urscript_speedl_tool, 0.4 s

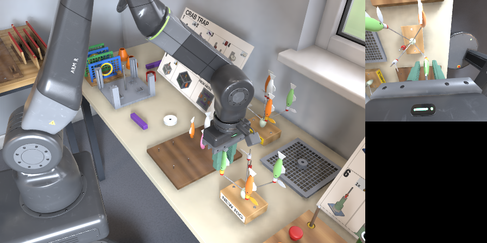R 109 618 592, 0 100 0, -82 0 -58, 32. Base. Camera 1548, 1 64 77, 100 -1 0

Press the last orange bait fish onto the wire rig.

speedl(in_tool([0.000, 0.000, -0.066, 0.00, 0.00, 0.00]), a=5)
rq_move(181)
set_base([0.000, 0.000, 0.000])
